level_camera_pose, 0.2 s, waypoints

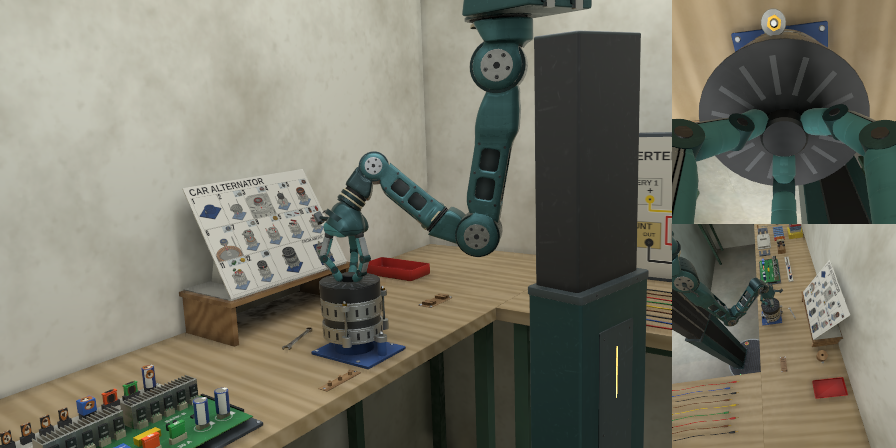R 6 371 1429, 0 100 0, 98 0 22, 29, tips 0 -22 151, 20 12 151, -19 11 151. Base. Camera 552, -1 18 98, 100 6 0
R501593607500600500598500522029t500500500i500500500m500500500 B500500500

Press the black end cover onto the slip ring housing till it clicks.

R501595608500600500598500522014t500529483i464479473m535482475
